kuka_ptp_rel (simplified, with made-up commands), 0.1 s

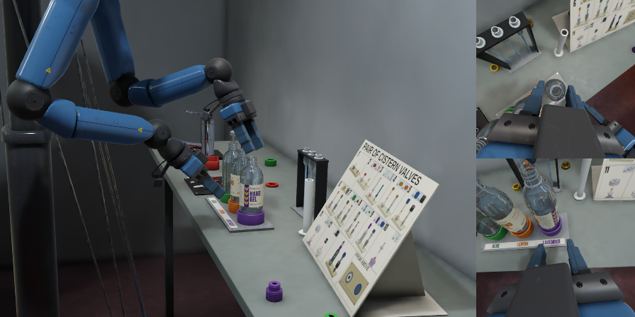R joints -15 -36 113 -13 -34 18, 353 -169 931, 70 6 -71, 9 -100 0, 44. L joints -43 10 100 1 -80 -2, 462 -141 1038, 36 -35 -86, -70 -72 0, 44. Torso joints 845. Base. Camera -9 -1713 1383, 26 94 -23, 97 -26 2

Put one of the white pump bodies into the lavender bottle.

R: PTP_REL {A1 0.06, A2 0.02, A3 -0.02, A4 0.09, A5 0.00, A6 -0.11}
L: PTP_REL {A1 0.66, A2 2.00, A3 -2.19, A4 -1.02, A5 0.14, A6 1.94}
L: GRIP(36.5)
